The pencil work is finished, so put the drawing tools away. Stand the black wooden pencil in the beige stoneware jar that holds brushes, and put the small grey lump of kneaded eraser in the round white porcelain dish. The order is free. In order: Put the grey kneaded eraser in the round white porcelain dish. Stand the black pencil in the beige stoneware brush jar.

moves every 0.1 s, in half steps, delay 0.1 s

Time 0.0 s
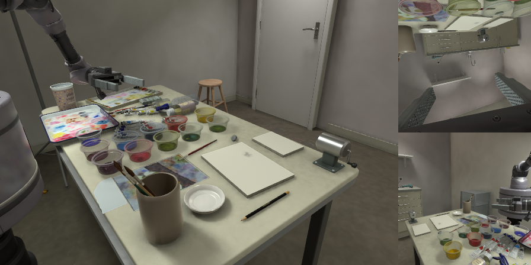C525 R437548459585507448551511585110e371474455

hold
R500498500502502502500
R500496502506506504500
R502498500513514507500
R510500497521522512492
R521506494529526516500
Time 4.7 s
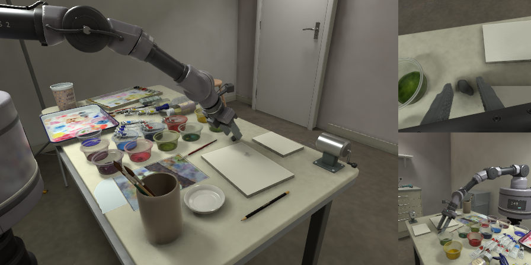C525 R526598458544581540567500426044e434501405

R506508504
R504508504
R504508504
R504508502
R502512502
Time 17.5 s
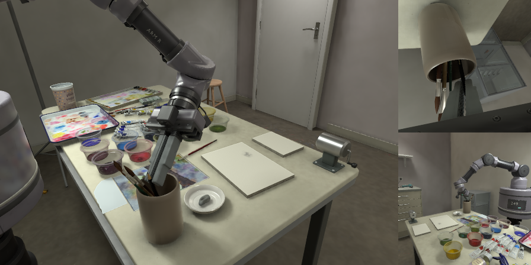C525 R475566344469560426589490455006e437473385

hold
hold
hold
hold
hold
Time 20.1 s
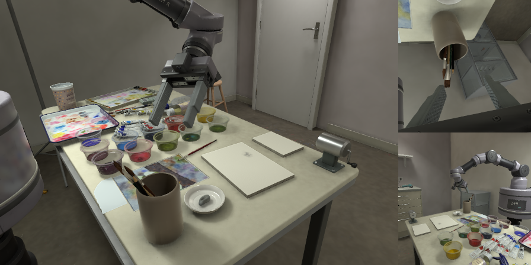C525 R482543362470560426589489456070e433467394

done
